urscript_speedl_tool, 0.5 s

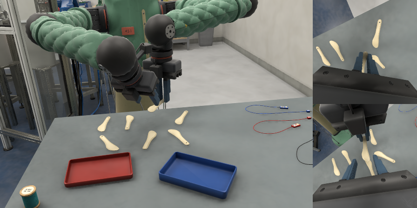R -43 309 737, 26 77 59, 92 0 -40, 48. L 4 339 820, 0 100 0, 86 0 -51, 13. Camera 430, -2 40 92, 100 5 0

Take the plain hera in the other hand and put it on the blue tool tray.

speedl(in_tool([0.004, 0.004, 0.072, 0.01, 0.01, -0.02]), a=5) # right
rq_move(145) # right
speedl(in_tool([-0.001, 0.001, -0.001, 0.00, 0.00, 0.00]), a=5) # left
rq_move(255) # left
